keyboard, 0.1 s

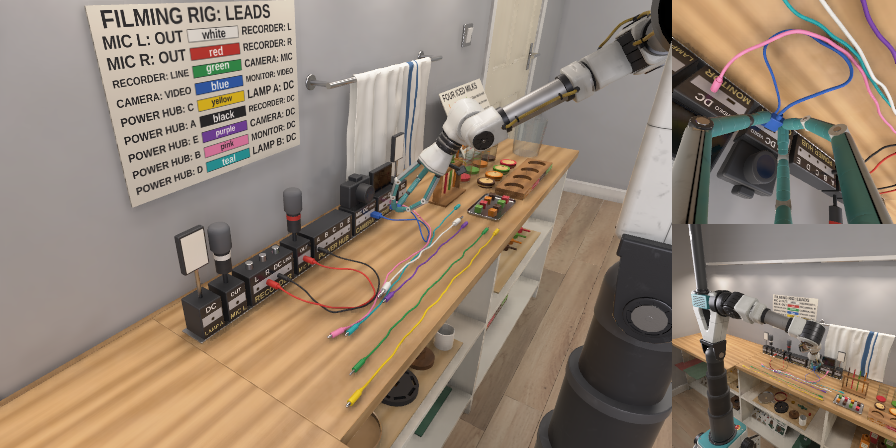R 164 517 1092, -50 85 15, -35 -4 -94, 10, tips 0 -26 198, 3 2 199, -5 1 200. Base. Camera 600, 0 46 89, 100 0 0

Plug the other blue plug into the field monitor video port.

> d4 f6 w13 e3 z8
